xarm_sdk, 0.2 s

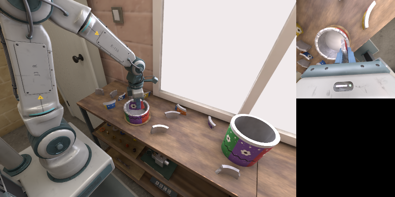R 421 -59 138, 3 4 -100, -65 -76 -5, 13. Camera 35 -432 579, 63 50 -60, 61 -80 -2
arm.set_servo_cartesian([421.0, -59.1, 138.4, -177.0, -0.1, -40.4])
arm.set_gripper_position(99)

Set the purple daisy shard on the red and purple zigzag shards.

arm.set_servo_cartesian([404.1, -73.3, 125.4, -177.1, -0.2, -40.5])
arm.set_gripper_position(3)
